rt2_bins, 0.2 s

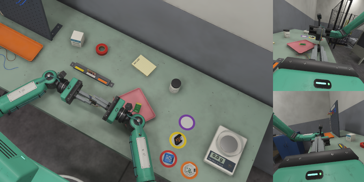R 530 20 153, 0 98 18, 100 0 0, 1. L 529 47 97, 0 -100 0, -100 0 0, 9. Camera 64 -340 1494, 40 15 -91, 48 -88 6

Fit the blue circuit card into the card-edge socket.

0 128 128 125 128 128 128 255 128 128 128 128 128 128 254
